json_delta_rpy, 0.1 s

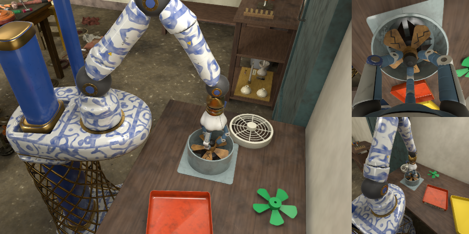R 460 3 95, 1 0 -100, 62 -78 0, 37, tips 0 -27 146, 23 13 146, -23 13 146. Base. Camera 404 -755 879, -8 74 -66, 99 10 0

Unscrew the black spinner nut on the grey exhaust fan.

{"arm": {"rotation": {"roll": 0.0, "pitch": 0.0, "yaw": -11.8}}}
